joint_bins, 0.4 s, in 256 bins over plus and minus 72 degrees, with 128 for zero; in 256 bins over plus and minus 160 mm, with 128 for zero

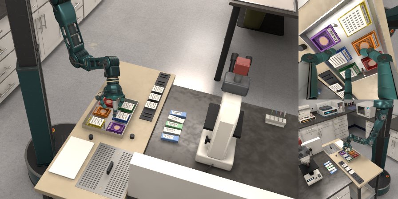R joints 56 15 105 -21 -86 -151, 288 -374 960, 0 0 -100, -1 100 0, 72, tips 0 -45 152, 38 22 153, -38 22 153. Torso joints 775. Base. Camera 94 -1601 2136, 22 71 -66, 97 -23 8

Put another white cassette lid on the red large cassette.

105 137 114 116 124 148 165 128 124 128 130 129 128 125 130 128 128 128 128 128
